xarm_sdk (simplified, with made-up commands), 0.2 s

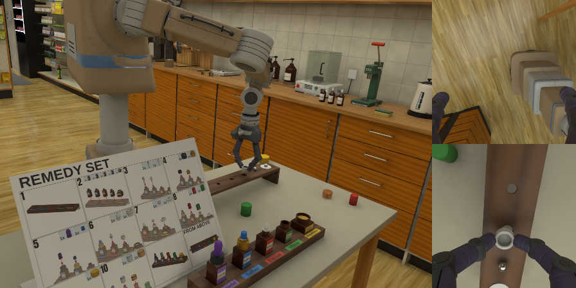R 361 -317 99, 0 0 -100, -33 95 0, 18, tips 0 -17 146, 0 18 146. L 345 324 417, 0 0 -100, 0 -100 0, 126, tips 0 75 146, 0 -74 147. Base. Camera -261 -1216 547, 46 82 -33, 88 -47 6
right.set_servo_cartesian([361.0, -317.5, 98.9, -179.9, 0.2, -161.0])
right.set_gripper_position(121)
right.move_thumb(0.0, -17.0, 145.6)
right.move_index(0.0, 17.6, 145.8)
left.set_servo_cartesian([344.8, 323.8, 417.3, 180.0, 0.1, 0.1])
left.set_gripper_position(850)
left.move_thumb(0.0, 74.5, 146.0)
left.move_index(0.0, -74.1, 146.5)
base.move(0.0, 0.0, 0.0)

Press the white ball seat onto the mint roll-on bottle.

right.set_servo_cartesian([353.1, -352.1, 119.1, -179.9, 0.1, -161.7])
right.set_gripper_position(20)
right.move_thumb(0.0, -4.2, 140.8)
right.move_index(0.0, -0.1, 138.7)
left.set_servo_cartesian([344.7, 324.0, 417.3, 180.0, 0.2, 0.1])
